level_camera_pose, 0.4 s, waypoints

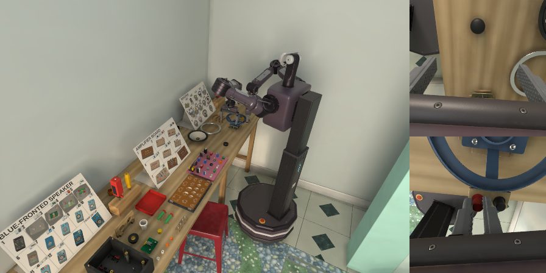R 382 1052 1791, 0 100 0, 26 0 97, 13. L 205 954 1609, 0 100 0, -87 0 49, 110. Base. Camera 1964, 2 57 82, 100 -3 0
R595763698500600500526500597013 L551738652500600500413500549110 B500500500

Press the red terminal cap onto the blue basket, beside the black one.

R595766698500600500526500596000 L551739652500600500413500550110
